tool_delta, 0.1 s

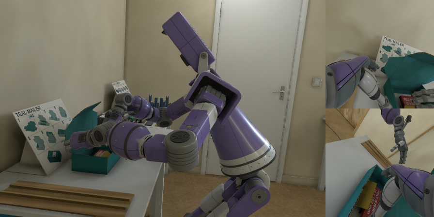R -232 420 1293, -24 97 2, -15 -2 -99, 96, tips 15 -21 118, 21 114 119, 4 116 120, -13 116 116. L -293 367 1073, -6 58 81, 100 0 8, 96, tips 15 12 123, 21 -106 124, 4 -106 125, -12 -107 122. Base. Camera 1314, 1 19 98, 100 -6 0

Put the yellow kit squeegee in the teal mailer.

R503512510501498497500t500500500i500500500m500500500r500500500 L500500500500500500500t500500500i501500500m500500500r500500500 B500500500
